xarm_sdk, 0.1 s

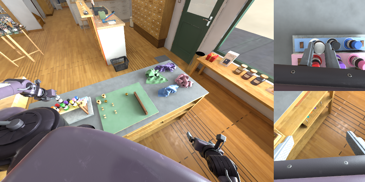R 369 -259 193, 64 0 -77, 1 -100 0, 110. L 219 786 185, 28 26 -93, 69 -72 1, 22. Base. Camera 119 34 795, 56 25 -79, 41 -91 0
right.set_servo_cartesian([369.0, -258.9, 193.2, 179.7, -40.0, 0.6])
right.set_gripper_position(850)
left.set_servo_cartesian([218.6, 786.3, 184.7, 179.5, -22.2, 44.0])
left.set_gripper_position(167)
base.move(0.0, 0.0, 0.0)

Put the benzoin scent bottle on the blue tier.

right.set_servo_cartesian([369.3, -259.2, 193.1, 179.7, -40.0, 0.5])
left.set_servo_cartesian([209.0, 791.0, 155.8, 179.9, -22.3, 48.0])
left.set_gripper_position(0)
